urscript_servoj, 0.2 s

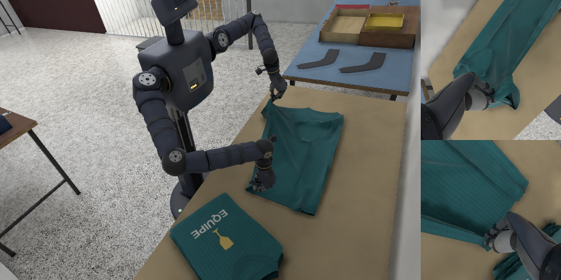R joints 63 32 -81 86 69 -83 47, 489 -138 60, -61 -7 -79, 78 9 -61, 0, tips 15 38 125, 21 52 126, 4 51 125, -12 47 122, -28 49 109. L joints 21 90 -42 138 63 -65 46, 324 324 150, -35 5 -93, -93 12 36, 0, tips 14 -47 124, 23 -56 127, 5 -47 124, -13 -47 122, -28 -49 109. Torso joints 754. Base. Camera 858 -744 942, -52 54 -66, 79 59 -15
servoj([1.1030, 0.5636, -1.4201, 1.4987, 1.1956, -1.4509, 0.8140]) # right
rq_move(255) # right
set_thumb([0.015, 0.038, 0.125]) # right
set_index([0.021, 0.052, 0.126]) # right
set_middle([0.004, 0.051, 0.125]) # right
set_ring([-0.012, 0.047, 0.122]) # right
set_little([-0.028, 0.049, 0.109]) # right
servoj([0.3742, 1.5712, -0.7262, 2.4042, 1.0964, -1.1368, 0.8028]) # left
rq_move(255) # left
set_thumb([0.014, -0.047, 0.124]) # left
set_index([0.023, -0.056, 0.127]) # left
set_middle([0.005, -0.047, 0.124]) # left
set_ring([-0.013, -0.047, 0.122]) # left
set_little([-0.028, -0.049, 0.109]) # left
set_torso([0.754])
set_base([0.000, 0.000, 0.0000])

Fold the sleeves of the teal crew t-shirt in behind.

servoj([1.1004, 0.5687, -1.4196, 1.4990, 1.1956, -1.4462, 0.8094]) # right
set_thumb([0.022, 0.086, 0.097]) # right
set_index([0.018, 0.025, 0.112]) # right
set_middle([0.005, 0.038, 0.118]) # right
set_ring([-0.012, 0.048, 0.122]) # right
servoj([0.4023, 1.5652, -0.6949, 2.4092, 1.1235, -1.1632, 0.7983]) # left
set_thumb([0.022, -0.086, 0.098]) # left
set_index([0.018, -0.026, 0.113]) # left
set_middle([0.005, -0.038, 0.119]) # left
set_ring([-0.013, -0.048, 0.122]) # left
set_torso([0.755])
set_base([0.000, 0.000, -0.0002])
